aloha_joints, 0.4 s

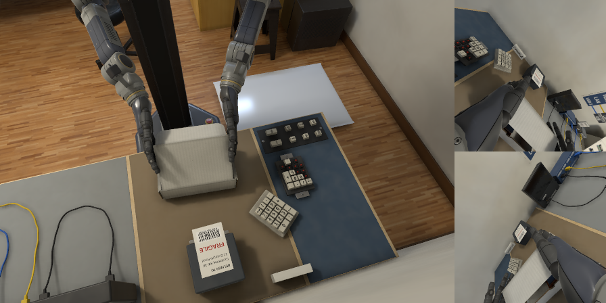R joints 24 -28 -36 103 23 -15 63, 425 12 165, 52 84 -15, 74 -53 -41, 29, tips 56 104 74, 26 143 97, 5 153 103, -17 145 96, -40 122 86. L joints 106 38 -139 104 23 -7 106, 431 82 166, 36 -92 -15, -82 -39 41, 28, tips 56 -104 74, 26 -141 100, 5 -152 103, -18 -147 95, -40 -123 85. Torso joints 700. Base. Camera 812 35 768, -45 13 -88, 26 97 2
[1.854, 0.656, -2.430, 1.813, 0.409, -0.118, 1.847, 0.29, 0.056, -0.104, 0.074, 0.026, -0.141, 0.100, 0.005, -0.152, 0.103, -0.018, -0.147, 0.095, -0.040, -0.123, 0.085, 0.416, -0.491, -0.635, 1.794, 0.397, -0.257, 1.094, 0.30, 0.056, 0.104, 0.074, 0.026, 0.143, 0.097, 0.005, 0.153, 0.103, -0.017, 0.145, 0.096, -0.040, 0.122, 0.086, 0.700, 0.000, 0.000, 0.000]

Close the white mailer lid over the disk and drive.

[1.829, 0.669, -2.446, 1.784, 0.431, -0.075, 1.856, 0.27, 0.056, -0.103, 0.075, 0.026, -0.141, 0.099, 0.002, -0.152, 0.105, -0.020, -0.137, 0.105, -0.040, -0.123, 0.085, 0.356, -0.476, -0.602, 1.767, 0.448, -0.236, 1.088, 0.29, 0.056, 0.104, 0.074, 0.026, 0.143, 0.097, 0.003, 0.152, 0.104, -0.020, 0.136, 0.106, -0.040, 0.124, 0.085, 0.699, 0.000, 0.000, 0.000]
